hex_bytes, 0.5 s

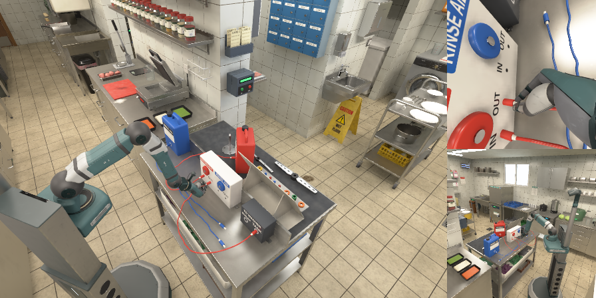R -102 1074 956, 43 38 82, 41 73 -55, 0, tips 13 36 125, 16 53 126, 6 44 69. Base. Camera 1138, 0 64 77, 100 -1 0

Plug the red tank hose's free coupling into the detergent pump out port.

800800800800800800CD27FB6EB8227DD96281E8007F38407FB8007FF
